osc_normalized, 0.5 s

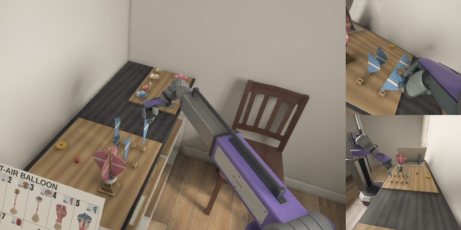R 642 -477 187, -1 21 -98, 100 1 -1, 0, tips 15 41 122, 24 55 121, 6 54 123, -8 29 65, -17 31 57. Base. Camera 320 446 1026, 17 -76 -63, -94 -32 13

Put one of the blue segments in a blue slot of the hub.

[-0.008, 0.574, 0.141, -0.029, 0.000, -0.359, 1.00, 0.000, 0.000, 0.000, 0.000, 0.000, 0.000, 0.000, 0.000, 0.000, 0.000, 0.000, 0.000, 0.000, 0.000, 0.000, 0.000, 0.000, 0.000]
